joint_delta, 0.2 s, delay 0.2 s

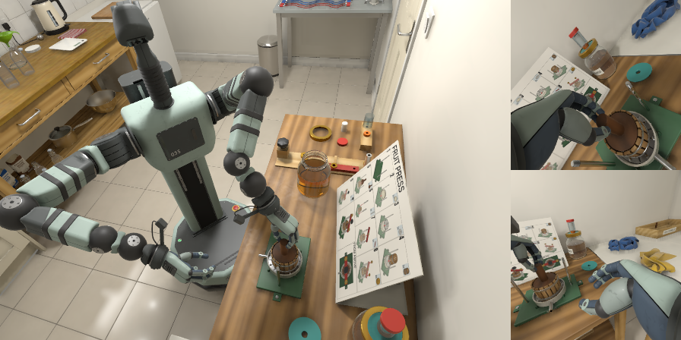R joints 116 62 51 119 8 8 -15, 520 -119 151, 5 82 -56, 100 -7 -1, 30, tips 12 18 104, 20 61 106, 5 61 105, -8 34 55. L joints 131 4 43 94 56 0 25, 583 94 139, 8 -8 -99, -88 -47 -3, 16, tips 12 -23 104, 20 -53 105, 4 -50 106, -9 -36 47. Torso joints 665. Base. Camera 920 -127 894, -61 29 -74, 53 84 -10

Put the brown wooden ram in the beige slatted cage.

R500500500500500500500501t500500500i500500500m500500500r500500500 L491498496500496509504485t502483495i498510497m500508496r500501500 B500500500
